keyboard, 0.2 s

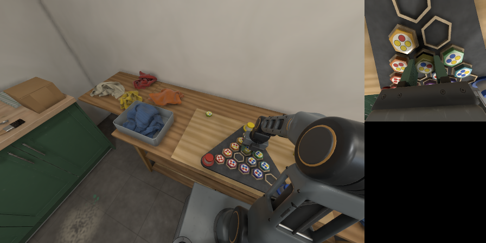R 344 576 305, 0 100 -1, 92 0 -40, 38. Base. Camera 635, 0 76 65, 100 0 0

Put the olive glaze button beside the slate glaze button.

> f4 w1 x8
